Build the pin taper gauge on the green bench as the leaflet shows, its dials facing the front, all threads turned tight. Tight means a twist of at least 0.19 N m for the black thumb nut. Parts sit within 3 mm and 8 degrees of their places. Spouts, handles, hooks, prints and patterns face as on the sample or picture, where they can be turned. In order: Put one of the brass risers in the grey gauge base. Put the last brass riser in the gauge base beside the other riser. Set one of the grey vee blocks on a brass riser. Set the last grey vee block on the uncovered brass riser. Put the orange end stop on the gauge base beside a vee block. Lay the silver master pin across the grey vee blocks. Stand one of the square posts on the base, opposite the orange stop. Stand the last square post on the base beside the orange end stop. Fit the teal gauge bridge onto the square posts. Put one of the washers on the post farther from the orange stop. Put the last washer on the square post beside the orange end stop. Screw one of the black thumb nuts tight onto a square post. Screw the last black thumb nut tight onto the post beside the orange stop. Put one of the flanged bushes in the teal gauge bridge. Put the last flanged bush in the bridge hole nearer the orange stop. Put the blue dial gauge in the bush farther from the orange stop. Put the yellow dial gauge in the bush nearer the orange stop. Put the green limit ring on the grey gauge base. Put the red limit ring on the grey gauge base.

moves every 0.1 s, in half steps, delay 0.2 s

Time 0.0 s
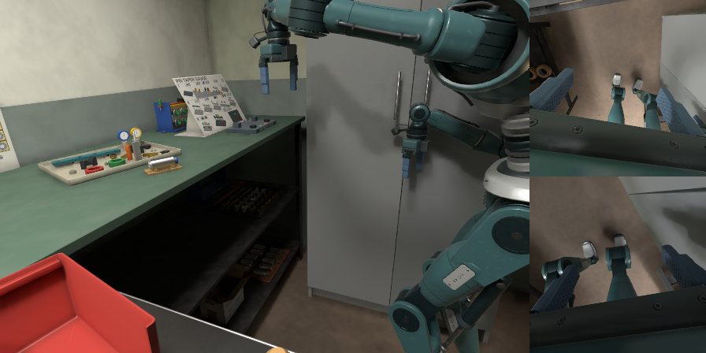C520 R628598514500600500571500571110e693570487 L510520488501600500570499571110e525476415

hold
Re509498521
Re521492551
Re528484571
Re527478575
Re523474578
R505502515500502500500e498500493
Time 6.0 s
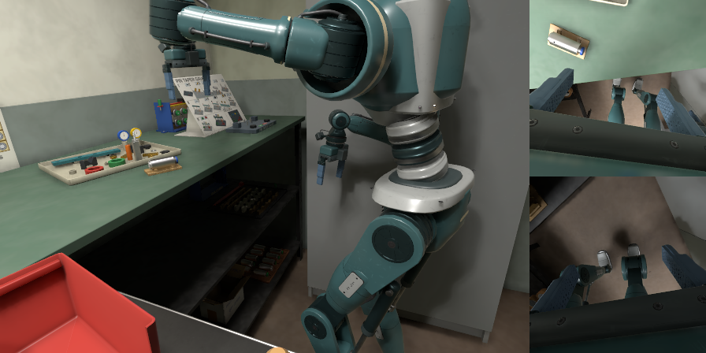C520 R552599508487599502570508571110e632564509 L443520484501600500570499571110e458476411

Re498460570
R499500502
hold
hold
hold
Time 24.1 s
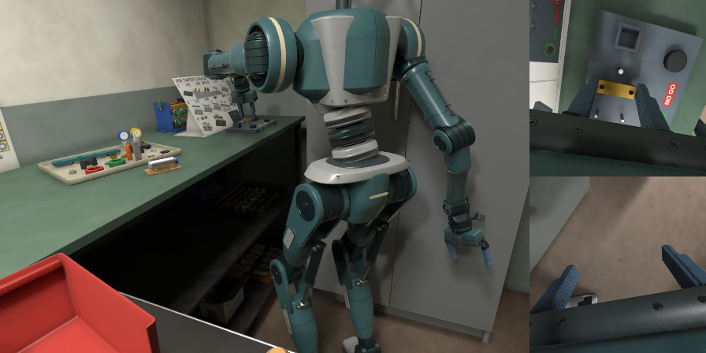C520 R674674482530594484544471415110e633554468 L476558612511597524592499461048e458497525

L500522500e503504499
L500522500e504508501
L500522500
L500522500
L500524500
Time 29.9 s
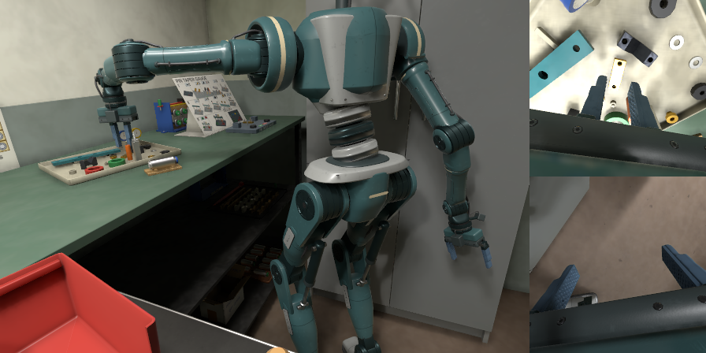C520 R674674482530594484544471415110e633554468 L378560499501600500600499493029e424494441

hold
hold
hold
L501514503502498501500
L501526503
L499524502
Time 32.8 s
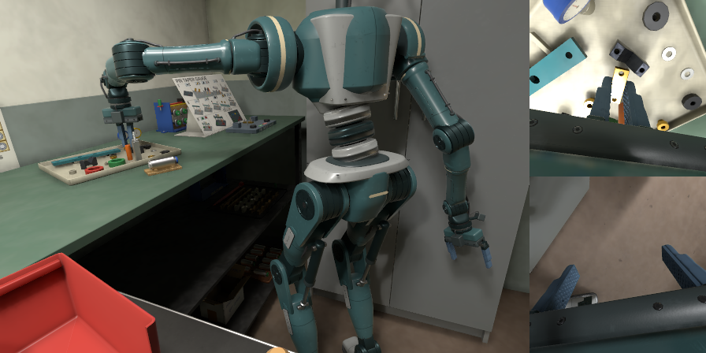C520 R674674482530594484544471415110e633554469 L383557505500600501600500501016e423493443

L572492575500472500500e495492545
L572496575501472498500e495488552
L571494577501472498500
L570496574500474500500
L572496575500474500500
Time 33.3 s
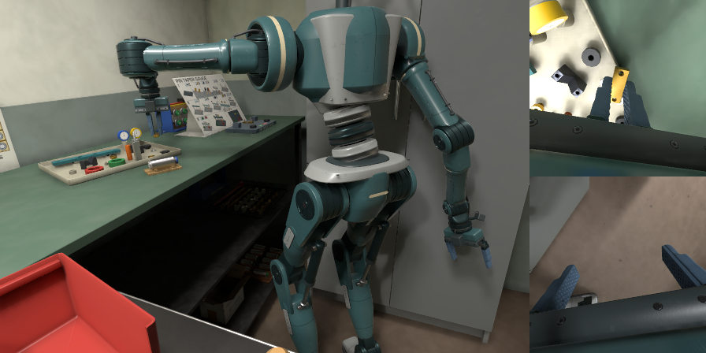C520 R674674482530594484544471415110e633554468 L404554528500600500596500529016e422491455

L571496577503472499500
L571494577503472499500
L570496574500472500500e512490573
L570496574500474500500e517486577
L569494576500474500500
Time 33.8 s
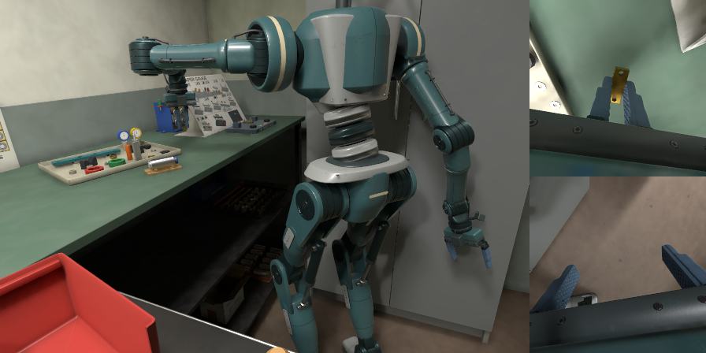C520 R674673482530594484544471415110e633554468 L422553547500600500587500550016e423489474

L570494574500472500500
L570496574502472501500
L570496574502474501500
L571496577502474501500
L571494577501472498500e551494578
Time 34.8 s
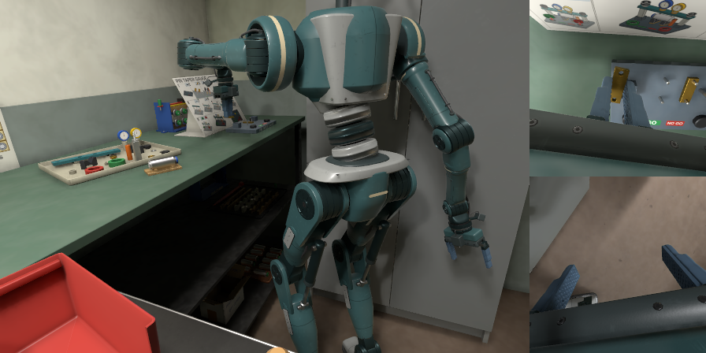C520 R674674482530594484544471415110e633554469 L460551588500600500551500586016e448489517

L536526540502486501500
L518524520
L504514506
L498506499500500500500
L498502499
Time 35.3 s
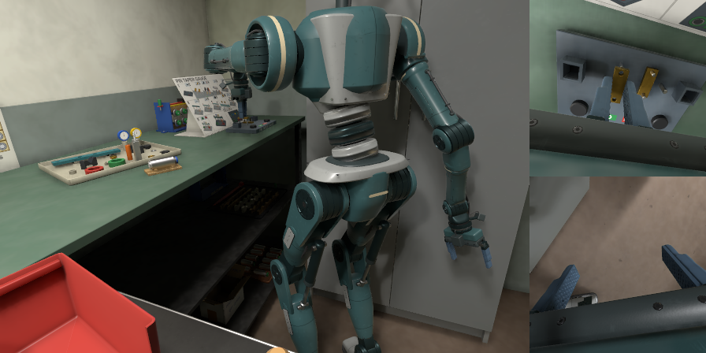C520 R674674482530594484544471415110e633554469 L471556600499600501538500592016e460493526

hold
hold
hold
L501502498
L501506498
L500510500
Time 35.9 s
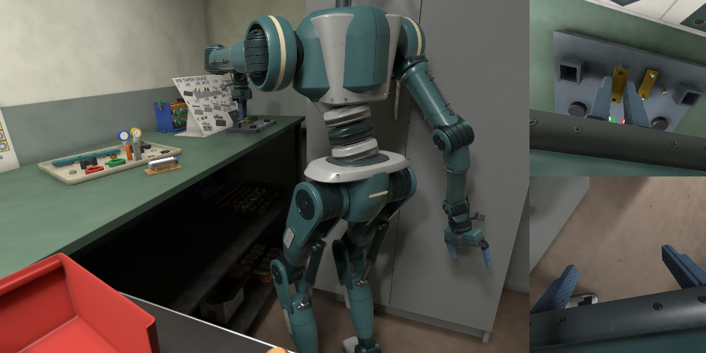C520 R674674482530594484544471415110e633554469 L471557600500600501538500592016e460493526

L500512500
L500512500
L500510500
L500514500e503498503
L500518500
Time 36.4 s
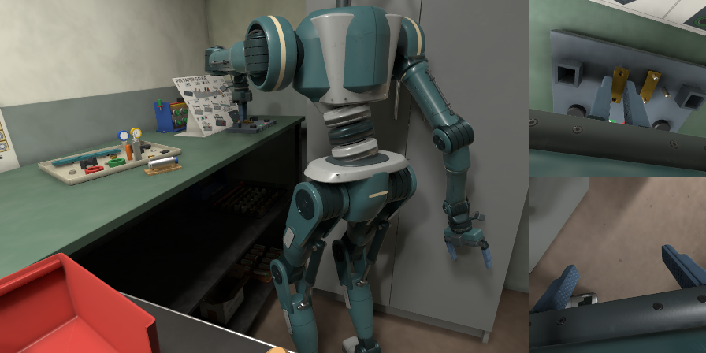C520 R674674482530594484544471415110e633554469 L471559600500600501538499592017e460495526

L500520500
L500522500
L500522500
L500522500
L500522500
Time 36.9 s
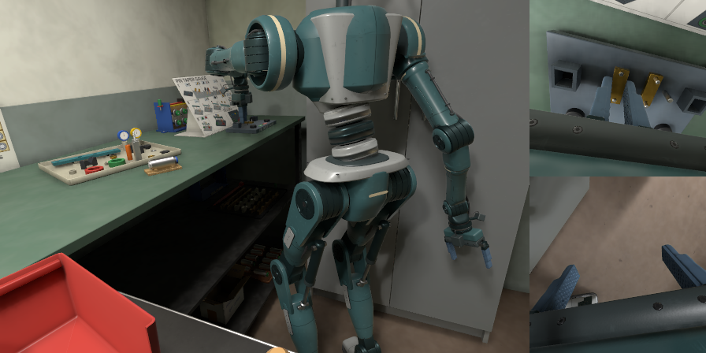C520 R674674482530594484544471415110e633554469 L471561600500600501538499592017e460495526

L500522500
L500522500
L500528500
L500532500
L500536500
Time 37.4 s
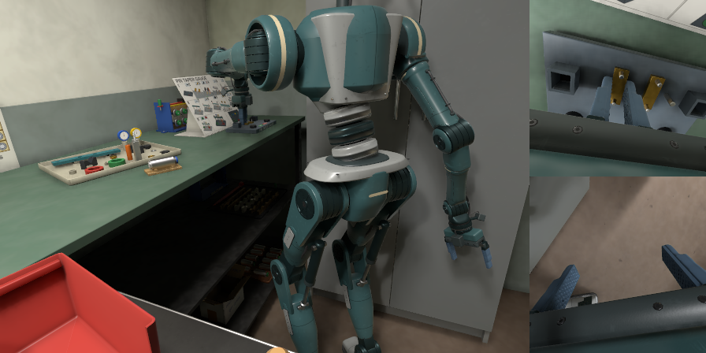C520 R674674482530594484544471415110e633554469 L471563600499600501538499592017e461496526

L499502502
hold
hold
hold
hold
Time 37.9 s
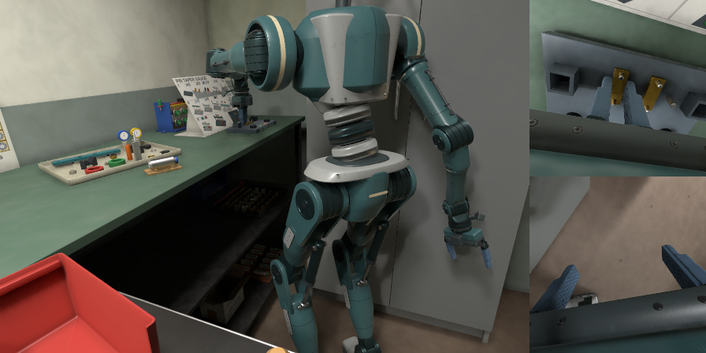C520 R674674482530594484544471415110e633554469 L471563600499600500538500592016e461496526

hold
L500500500
L500498500
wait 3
L500498500501500498510
L500498500501500498509
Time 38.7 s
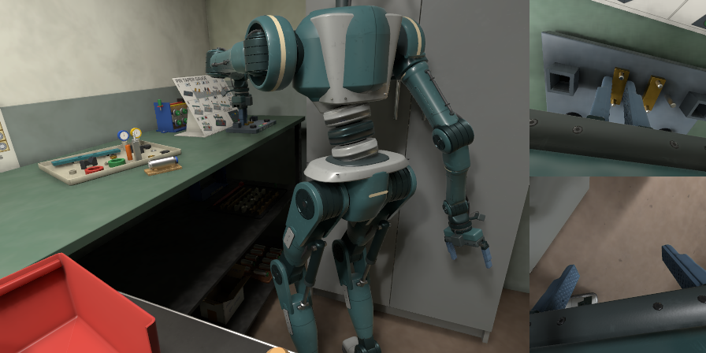C520 R674673482530594484544471415110e633554469 L471563600499600501538500592016e460496526

hold
hold
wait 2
L499486497
L495470492499500502531
L475464471
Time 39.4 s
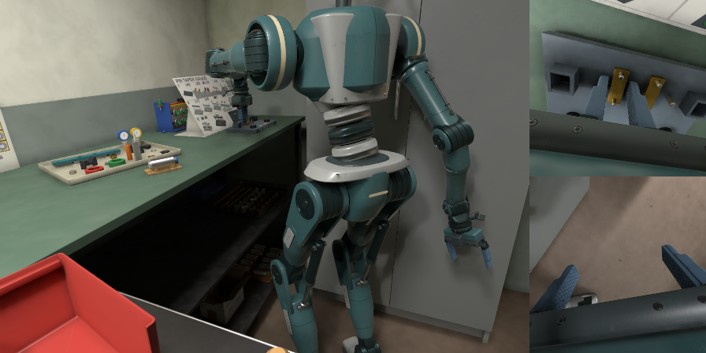C520 R674674482530594484544471415110e633554469 L471563600500600501538499592025e460496526

L454468448501498503500
L437476430501498503500e420474436
L431484424500498504500e423474427
L430492421500496504500
L428496420500496504500
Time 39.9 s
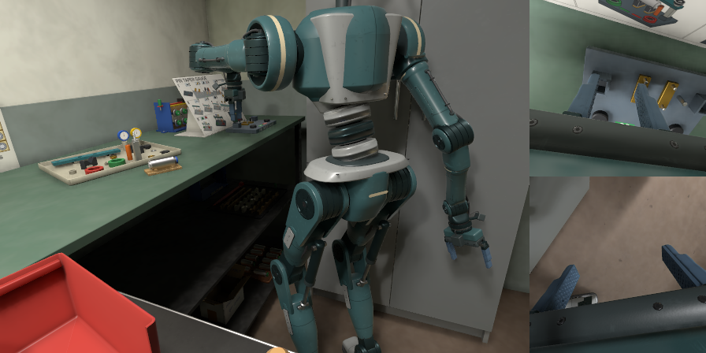C520 R674673482530594484544471415110e633554469 L460554588498600502537499593056e443489512

L429500418500498504500
L430498421500498504500
L430498421500496504500
L430498421500496504500e464494411
L428498420500498504500e471492414
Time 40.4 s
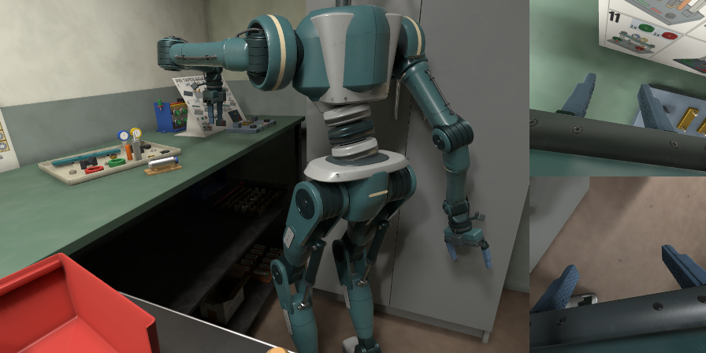C520 R674674482530594484544471415110e633554469 L439553564493600503534500594056e428488489

L428498420500498504500
L430498421501496503500
L430496421500496504500
L430496421500498504500
L430498421500498504500
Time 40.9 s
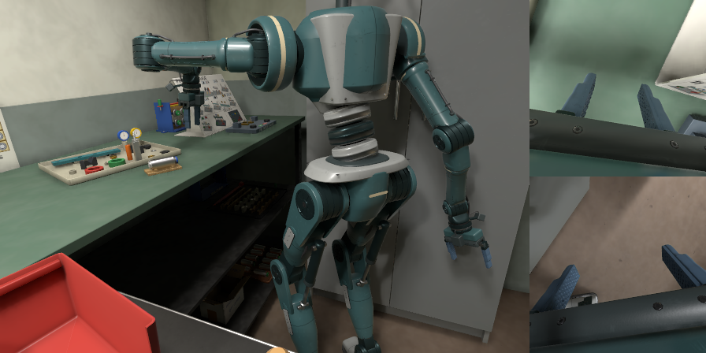C520 R674673482530594484544471415110e633554469 L422553544489599504532499595056e422488465

L430498421500496504500
L428498420500496504500
L430498421500496504500
L428498420500496504500
L428498420500498504500
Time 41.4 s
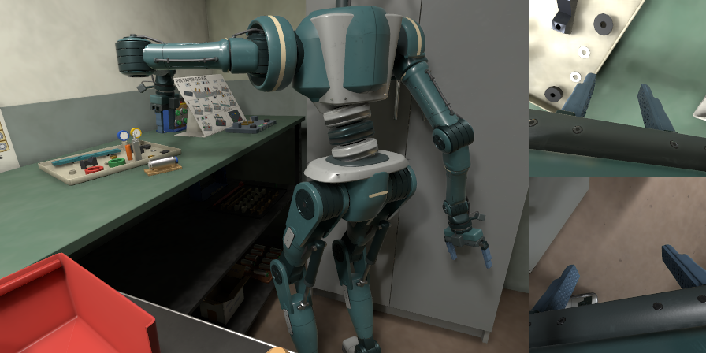C520 R674674482530594484544471415110e633554469 L402552522485599505529500596056e423491444

L430498421500498504500
L430498421502496505500
L430498421502496505500
L428498420500498504500
L429500423500498504500
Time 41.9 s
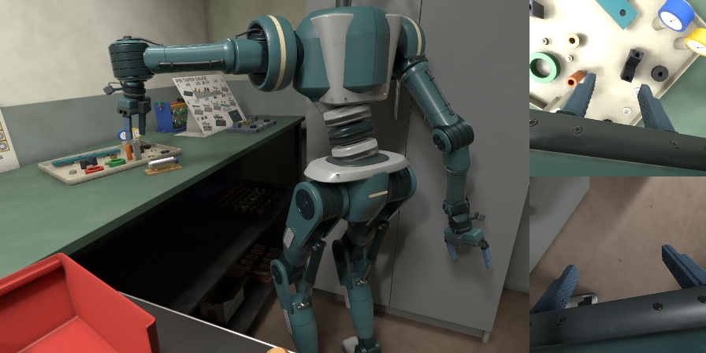C520 R674674482530594484544471415110e633554469 L381551497480598506526499597056e428494428

L430502421500496504500
Re499500502 L432506422500496504500e510510480
L441516436500498504500
L456522453500498504500
L476522473
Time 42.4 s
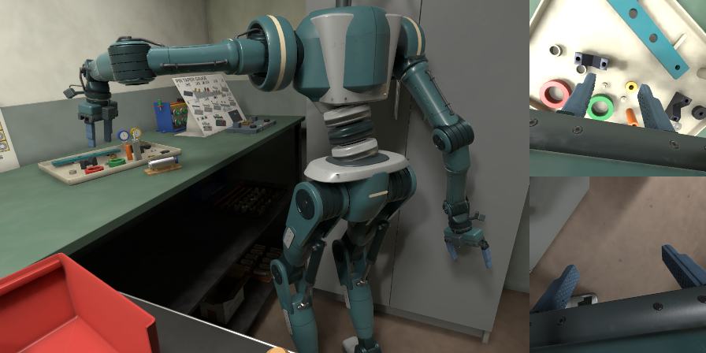C520 R674673482530594484544471415110e633554469 L363552477477597506524500597056e431495423

L493516491
L500510500
hold
hold
hold
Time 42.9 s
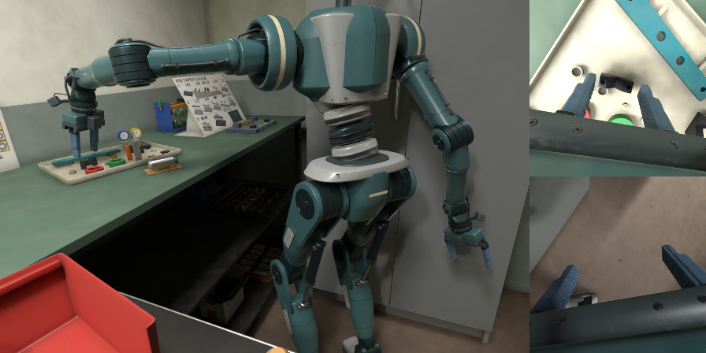C520 R674674482530594484544471415110e633554469 L360556473475597506523500597056e431495422

L500512500
L500524500502500501500
L498534499
L500534500
L500526500
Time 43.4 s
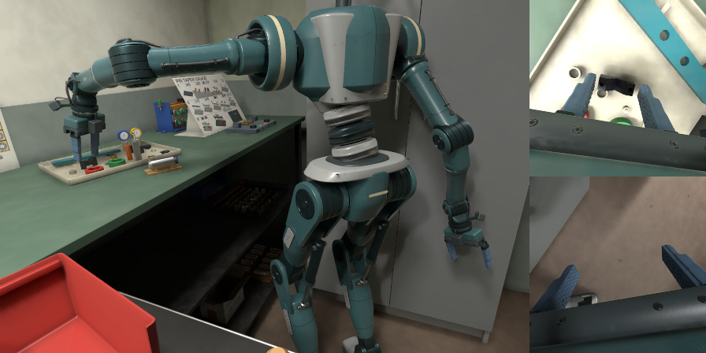C520 R674674482530594484544471415110e633554469 L360562473475597506523500597056e431495423

L500514500
L500506500
hold
hold
L500500500500500500486
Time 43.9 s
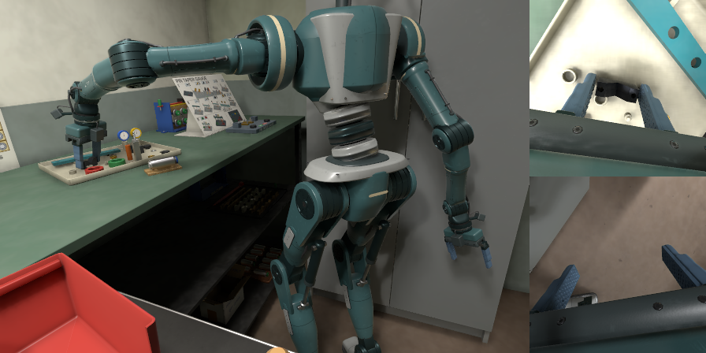C520 R674674482530594484544471415110e633554469 L360565473475597506523500597056e430495423

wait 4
L500500500500500500492
hold
hold
L500484500
L503466503500502500500
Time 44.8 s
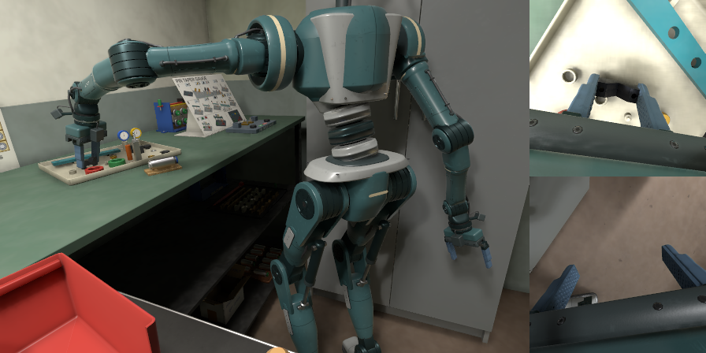C520 R674674482530594484544471415110e633554469 L360565473475597506523500597048e430495423

L519454523499508502500
L538452545499516502500
L554462566500524500500
L565478577501528498500
L570490583500530500500
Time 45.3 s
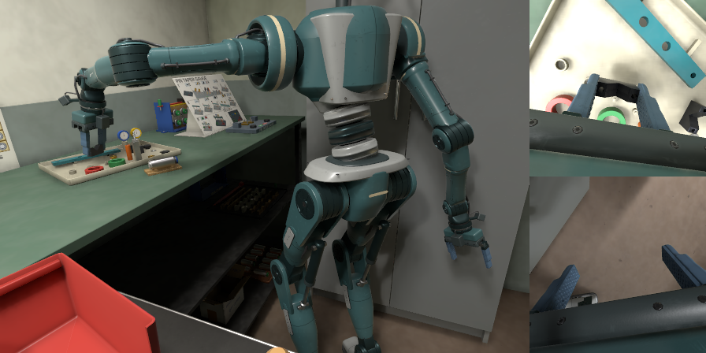C520 R674674482530594484544471415110e633554469 L369554484476596510537500593048e431495422

L572494584500530500500
L570494583500530500500
L570496585501530498500
L570496585501530498500
L570496583500530500500
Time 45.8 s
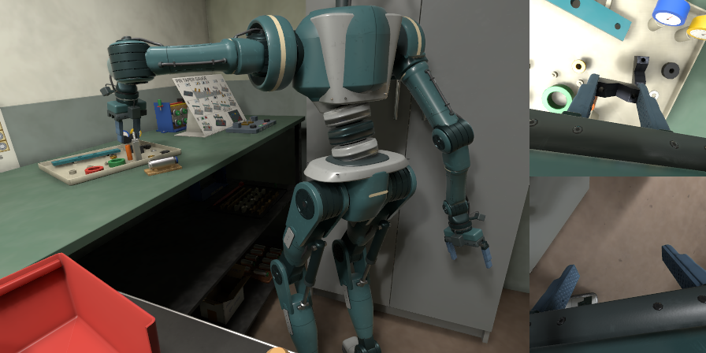C520 R674674482530594484544471415110e633554469 L386553505479597515559500581048e428493428

L570496583500530500500
Re502500501 L570496583500530500500e484486558
L570496583500530500500
L570494583500530500500
L573498582501530498500
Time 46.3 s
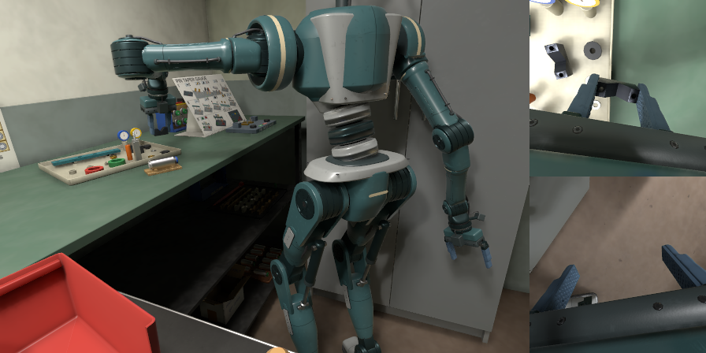C520 R674674482530594484544471415110e633554469 L407552531485597521581500559048e423491443

L570496583501530498500
L569494583500530500500
L570496583500530500500e502486578
L571496582502530501500e508486585
L570494583502530501500
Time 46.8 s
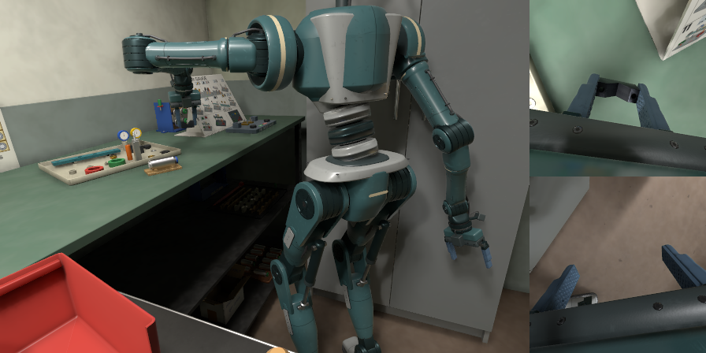C520 R674673482530594484544471415110e633554469 L424551551491597524593500536048e422488464

L571496582500530500500
L571496582501530498500
L571496582501530498500
L570496583500530500500e537496587
L570494583502530501500e542498585
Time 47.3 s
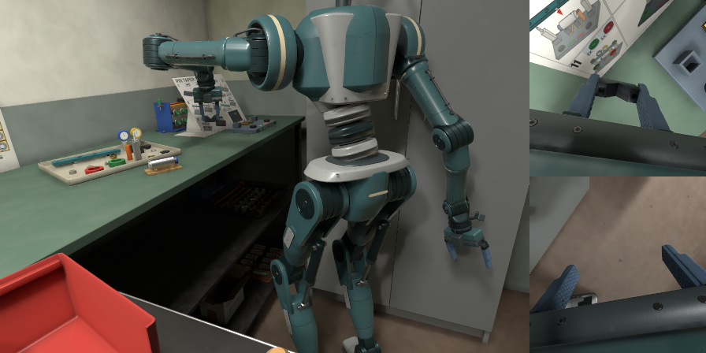C520 R674673482530594484544471415110e633554469 L446550576500597525600499505048e427487488

L571494582502530501500e548500581
L571496582500530500500e556508582
L571498582500530500500e563512580
L569502581501530498500e572512580
L568508578503528499500
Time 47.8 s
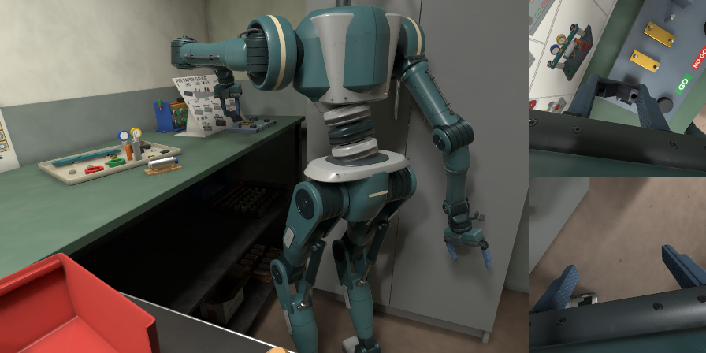C520 R674673482530594484544471415110e633554469 L463550597506597524598499479048e442488511

L555518562502522501500
L536526544502516501500
L517522524
L504512506
L498504499500500500500
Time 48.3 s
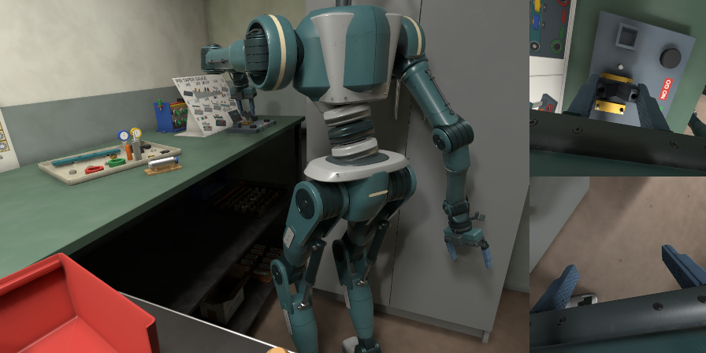C520 R674674482530594484544471415110e633554469 L476555612511597523592498462048e458494525

hold
hold
hold
L501500498
L501502498
L501506498499500502500
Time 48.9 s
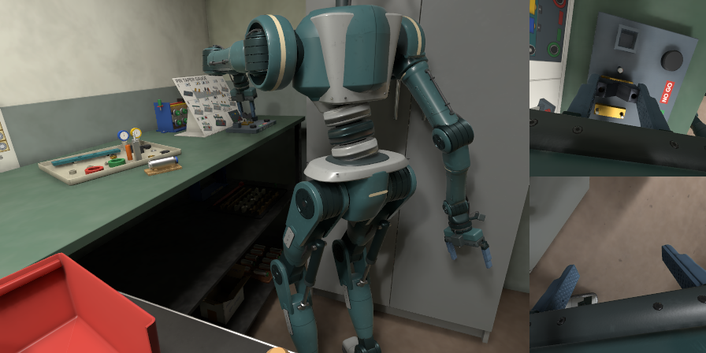C520 R674674482530594484544471415110e633554469 L476556611511597523592498462048e458494525

L501508498
L501510498
L500512500
L500514500
L501516498
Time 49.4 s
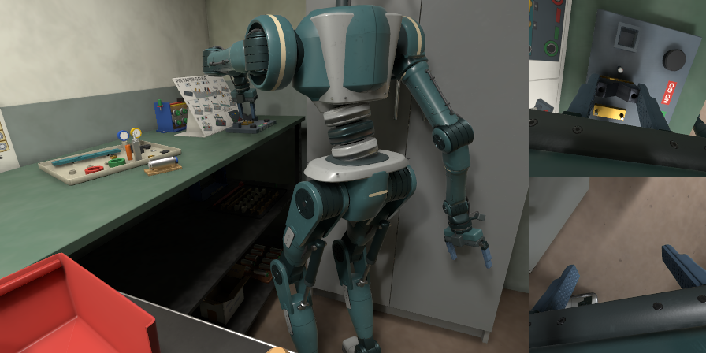C520 R674674482530594484544471415110e633554469 L476558611511597523592499462048e458495525

L501518498
L500518500
L500518500
L501518498
L501524498
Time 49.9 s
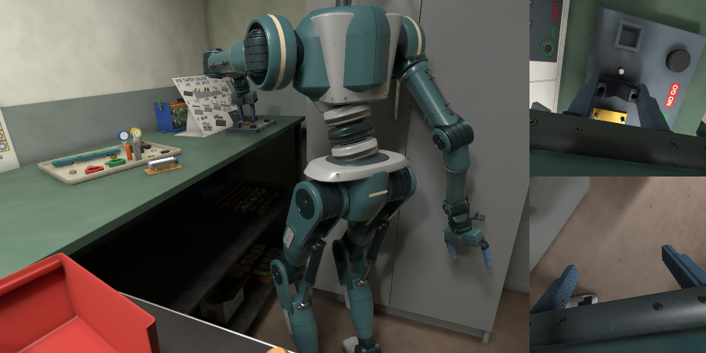C520 R674674482530594484544471415110e633554469 L476560611511597524592499462048e459496525

L501528498
L501534498
L499502502500500500500
L500502500498500499500
hold
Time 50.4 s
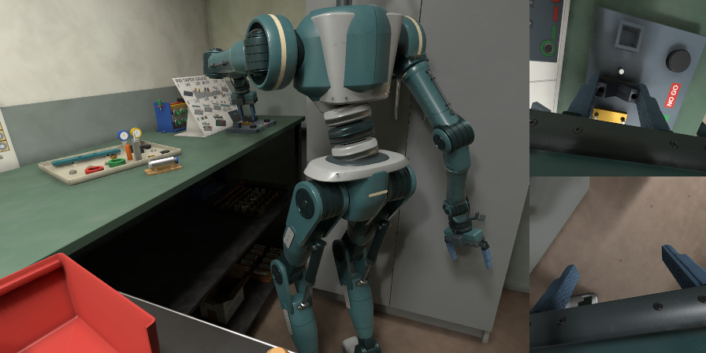C520 R674674482530594484544471415110e633554469 L476560611510597524592500462048e458497525

hold
hold
hold
L501500498
L501498498
L501496498
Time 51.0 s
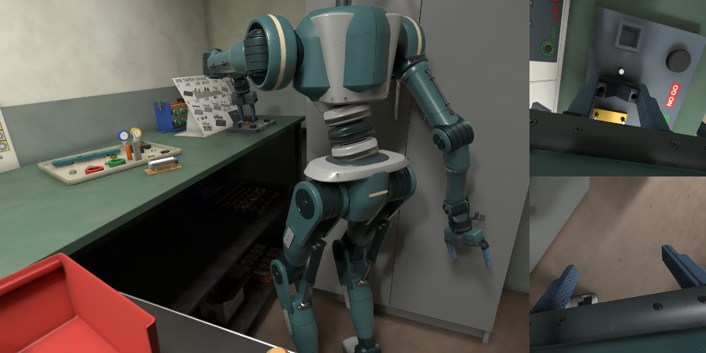C520 R674674482530594484544471415110e633554469 L476560611510597524592500462048e458497525

hold
hold
L501498498498500499510
L501498498498500499509
hold
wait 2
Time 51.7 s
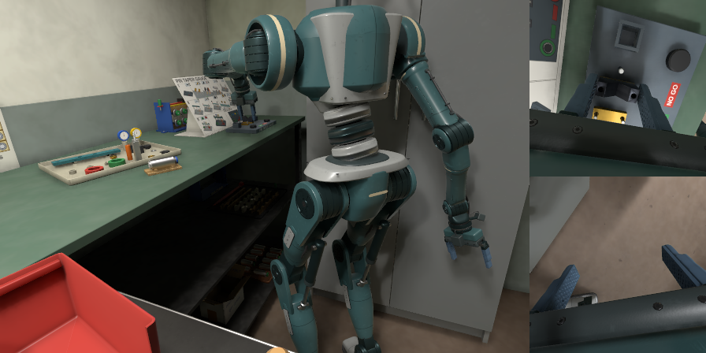C520 R674673482530594484544471415110e633554469 L476559611510597523592499462057e458496525

hold
L502484501
L498466499500498500500
L488446487500494500500
L474438473497488501472
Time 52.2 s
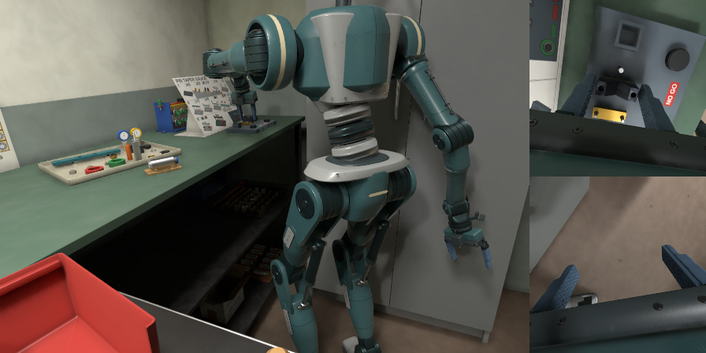C520 R674674482530594484544471415110e633554469 L476556611511597523593499462057e458495525

L454446454497480501500e447462460
L440468438495472502500e438468446
L431486428493470502500e438476439
L431494428494470500500
L433500429496468500500
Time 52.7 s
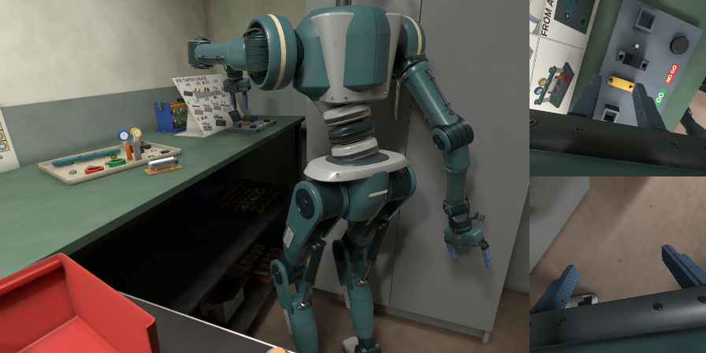C520 R674674482530594484544471415110e633554469 L465544600505597522598500479033e444486513

L433502429496468500500
L433504429494470500500
L433504429494470500500
L433504429494468500500e467494436
L433504429494468500500e472494440
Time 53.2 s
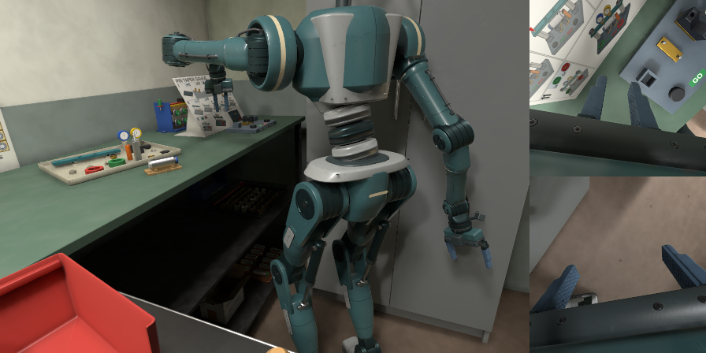C520 R674674482530594484544471415110e633554469 L447545580499598518600499508029e431486495

L433502429494470500500e476498441
L433504429494470498500e478500436
L433504429494468498500
L435502430494468498500
L435502430494470498500
